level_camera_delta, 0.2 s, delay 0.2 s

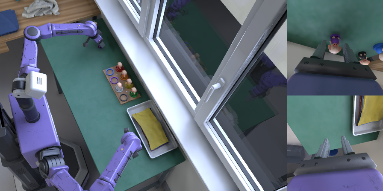R 109 1538 527, 12 99 7, 87 -14 47, 40. L -123 1624 1333, 27 93 26, -69 0 73, 55. Base. Camera 2410, 9 86 50, 99 -11 0

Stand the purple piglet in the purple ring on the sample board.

R500500500 L500500500500500500496 B500500500
